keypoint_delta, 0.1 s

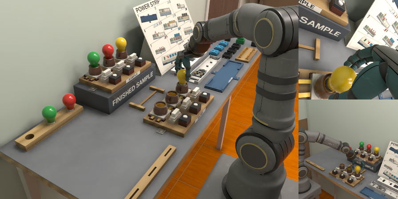R 122 477 902, 1 100 -1, -34 1 94, 53, tips 13 6 105, 20 72 105, 5 72 106. Base. Camera 578, 0 54 84, 100 0 0

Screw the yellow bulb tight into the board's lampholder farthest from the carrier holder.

R500499501530500517468498488t500500500i500500500m500500500 B500500500
